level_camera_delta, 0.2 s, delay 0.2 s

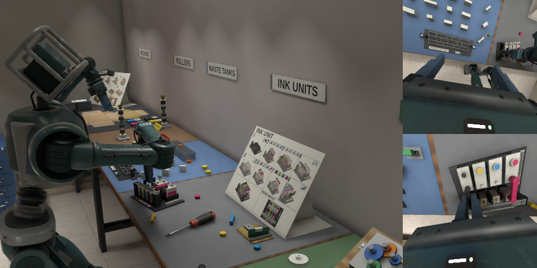R -235 630 1632, 1 100 1, 61 0 -79, 9. L -428 383 1883, 36 93 -1, 37 -16 -91, 110. Base. Camera 703, -1 27 96, 100 4 0

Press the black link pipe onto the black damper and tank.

R500512498499500500491 L502501502500500500500 B500500500
